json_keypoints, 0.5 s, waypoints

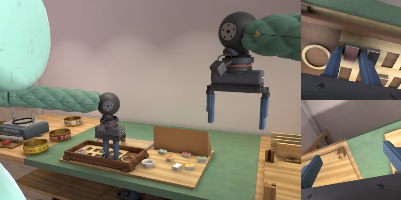R 605 -146 266, 0 0 -100, 0 100 0, 110. L 687 344 39, 0 0 -100, -14 99 0, 30. Camera 6 -296 437, 82 54 -19, 55 -84 -3
{"right": {"points": [604.8, -145.8, 386.1, 604.5, -211.1, 266.2, 604.5, -81.1, 265.9]}, "left": {"points": [687.3, 343.9, 158.6, 683.4, 368.7, 38.6, 690.6, 318.8, 38.7]}}

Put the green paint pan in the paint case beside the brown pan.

{"right": {"points": [603.7, -146.3, 386.7, 603.5, -211.4, 266.8, 603.5, -81.4, 266.6]}, "left": {"points": [699.1, 312.5, 201.2, 697.0, 344.1, 81.3, 708.6, 282.9, 81.2]}}
